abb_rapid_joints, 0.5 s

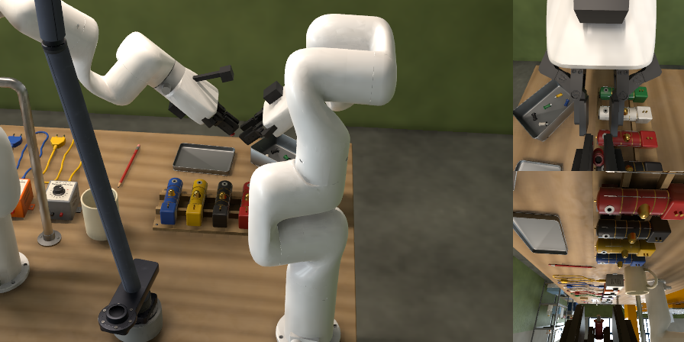R joints 29 -2 -20 134 54 64 54, 438 -117 193, -14 73 -67, -98 -20 -2, 26. L joints 37 -2 7 134 78 24 -101, 426 -62 213, 17 -72 -68, -97 -22 -1, 9. Camera -1059 -501 1265, 77 19 -61, 25 -97 1
T_ROB_R: MoveAbsJ [28.7,-2.1,-20.1,134.0,54.4,64.2,54.4], vmax, fine, tool0;
T_ROB_R: g_MoveTo 26.0;
T_ROB_L: MoveAbsJ [36.8,-1.7,6.8,133.9,78.1,24.3,-101.4], vmax, fine, tool0;
T_ROB_L: g_MoveTo 9.4;

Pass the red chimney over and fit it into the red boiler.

T_ROB_R: MoveAbsJ [29.5,-17.3,-20.4,141.3,40.9,47.6,66.9], vmax, fine, tool0;
T_ROB_L: MoveAbsJ [39.5,1.2,9.8,133.3,73.2,13.8,-86.5], vmax, fine, tool0;
T_ROB_L: g_MoveTo 0.1;
